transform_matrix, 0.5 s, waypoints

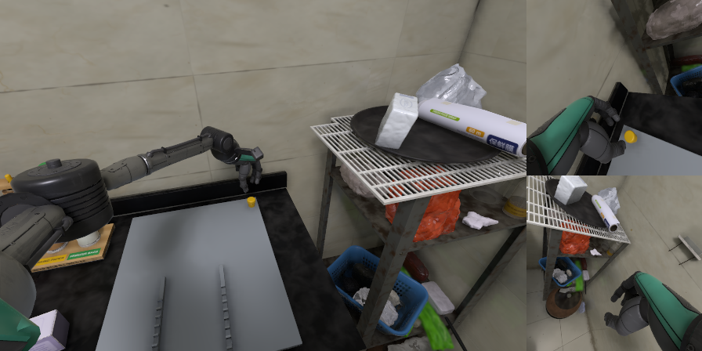R 395 -301 1131, 0 0 -100, 99 -14 0, 11, tips 14 28 124, 15 65 125, 7 44 74, -10 41 66, -22 39 60. L 678 364 890, 0 -1 -100, -100 7 0, 35, tips 15 -22 124, 24 -72 125, 6 -72 125, -10 -41 66, -21 -39 60. Base. Head 25 30. Camera 119 39 1359, 74 37 -56, 43 -90 -4
right matrix: 0.142 0.990 0.002 0.395 0.990 -0.142 0.002 -0.301 0.002 0.002 -1.000 1.131; gripper: 0.011; thumb: 0.014 0.028 0.124; index: 0.015 0.065 0.125; middle: 0.007 0.044 0.074; ring: -0.010 0.041 0.066; little: -0.022 0.039 0.060
left matrix: -0.065 -0.998 -0.003 0.678 -0.998 0.065 -0.006 0.364 0.006 0.002 -1.000 0.890; gripper: 0.035; thumb: 0.015 -0.022 0.124; index: 0.024 -0.072 0.125; middle: 0.006 -0.072 0.125; ring: -0.010 -0.041 0.066; little: -0.021 -0.039 0.060
base: 0.000 0.000 0.000
head: 0.441 0.524

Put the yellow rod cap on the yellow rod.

right matrix: 0.141 0.990 0.002 0.395 0.990 -0.141 0.002 -0.301 0.002 0.002 -1.000 1.131; index: 0.015 0.065 0.126; middle: 0.007 0.044 0.073; ring: -0.010 0.041 0.065; little: -0.021 0.039 0.060
left matrix: -0.065 -0.998 0.002 0.678 -0.998 0.065 -0.002 0.366 0.002 -0.002 -1.000 0.835; little: -0.022 -0.039 0.059
